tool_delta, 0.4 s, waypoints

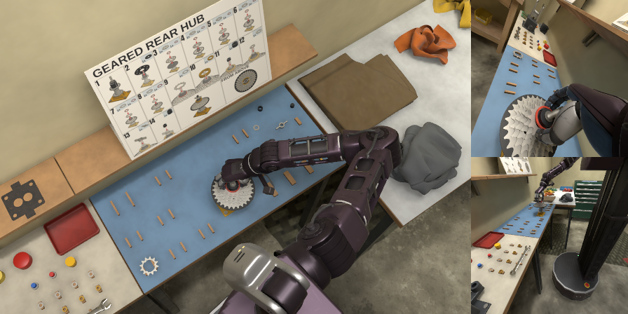R -15 1329 494, -2 100 0, -100 -2 0, 39, tips 12 13 104, 20 65 106, 5 65 105, -8 35 51, -18 34 46. Base. Camera 2256, -1 92 40, 100 1 0

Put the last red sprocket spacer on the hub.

R500500502500500500515t501491500i500506500m500508500r500499503l500499502 B500500500
